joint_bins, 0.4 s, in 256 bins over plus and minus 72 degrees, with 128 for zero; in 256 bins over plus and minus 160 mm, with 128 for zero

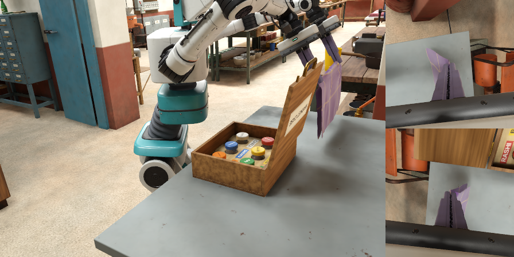R joints 138 33 -121 108 -83 80 4, 511 -206 250, 44 -24 -87, -76 41 -50, 2. L joints 105 20 -87 66 91 -75 -72, 662 68 252, 43 -24 -87, 76 -42 50, 2. Torso joints 301. Base. Camera 197 -1284 538, -9 92 -38, 100 7 -6

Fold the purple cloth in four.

128 128 128 128 128 128 128 0 128 129 128 130 128 129 129 0 128 128 128 128
